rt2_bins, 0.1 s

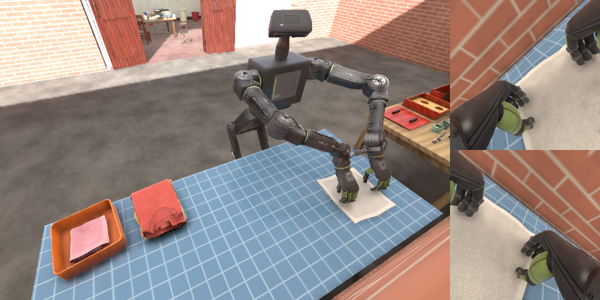R 602 26 814, 0 0 -100, 100 -7 0, 33, tips 15 23 125, 21 71 125, 4 71 126, -13 71 122, -28 73 109. L 612 192 813, -1 1 -100, -100 7 1, 32, tips 15 -24 124, 21 -71 125, 4 -71 125, -12 -71 122, -27 -73 109. Base. Camera 878 -704 1607, -67 31 -68, 42 91 0

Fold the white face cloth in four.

0 128 128 127 128 128 128 167 128 128 128 128 128 128 128 128 128 128 128 128 128 128 128 128 128 127 128 128 128 169 128 128 128 128 128 128 128 128 128 128 128 128 128 128 128 128 128 128
